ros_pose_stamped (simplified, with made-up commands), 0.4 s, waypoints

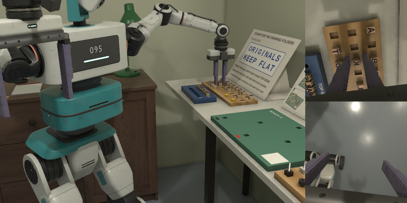R 417 -345 287, 0 0 -100, 0 -100 0, 128. L 141 745 35, 0 0 -100, 54 84 0, 30. Base. Camera 1031 -629 500, -67 67 -33, 71 70 -3
right_pose: {position: {x: 0.4168, y: -0.3446, z: 0.2873}, orientation: {x: -1.000, y: 0.000, z: 0.000, w: 0.000}}
right_gripper: {position: 0.1280}
left_pose: {position: {x: 0.1407, y: 0.7448, z: 0.0350}, orientation: {x: -0.284, y: -0.959, z: -0.001, w: 0.002}}
left_gripper: {position: 0.0297}
base: {forward: 0.0000, left: 0.0000, turn_left: 0.000}

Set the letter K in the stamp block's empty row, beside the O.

right_pose: {position: {x: 0.4175, y: -0.3444, z: 0.2874}, orientation: {x: -1.000, y: 0.000, z: 0.000, w: 0.000}}
left_pose: {position: {x: 0.1407, y: 0.7450, z: 0.0351}, orientation: {x: -0.284, y: -0.959, z: -0.001, w: 0.002}}
left_gripper: {position: 0.0000}
